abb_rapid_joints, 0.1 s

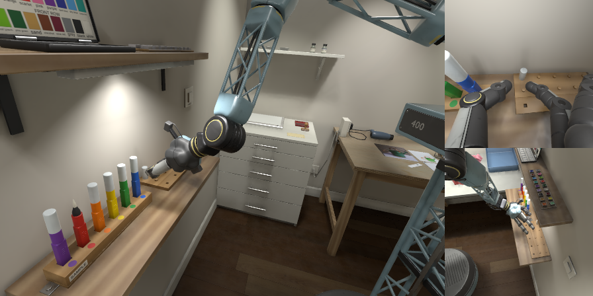R joints 33 63 29 112 26 -54 52, 827 -180 82, 73 -36 -58, -40 -91 7, 27, tips 0 -26 176, 30 123 159, 0 24 178, -30 124 157. Torso joints 693. Base. Camera 644 451 443, -3 -91 -41, -100 0 7
MoveAbsJ [32.6,62.7,29.4,112.3,26.3,-54.3,51.5], vmax, fine, tool0;
g_MoveTo 26.7;
Set_thumb [0.0,-26.1,176.1];
Set_index [30.3,123.1,158.5];
Set_middle [0.0,23.9,178.1];
Set_ring [-30.3,124.4,157.0];
Set_torso [692.7];
Set_base [0.0,0.0,0.0];

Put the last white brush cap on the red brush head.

MoveAbsJ [36.4,65.4,28.3,109.0,14.8,-49.3,52.1], vmax, fine, tool0;
g_MoveTo 26.5;
Set_thumb [0.0,-25.8,176.0];
Set_index [30.3,125.5,156.2];
